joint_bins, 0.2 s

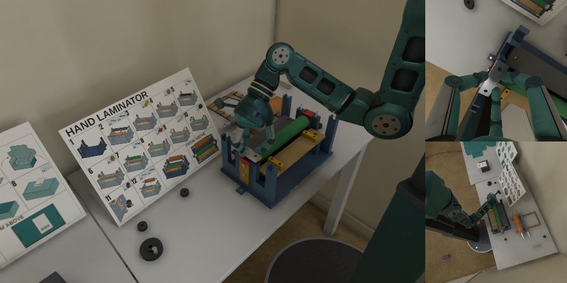R joints -35 -8 123 43 -94 121, 253 231 152, -2 10 -99, 27 -96 -10, 28, tips 0 -25 152, 17 10 151, -18 10 151. Torso joints 783. Base. Camera -253 528 695, 70 -27 -66, -41 -91 -7

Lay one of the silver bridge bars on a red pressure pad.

128 127 125 128 130 126 21 128 128 128 128 128 128 128 128 128 128 128 128 128
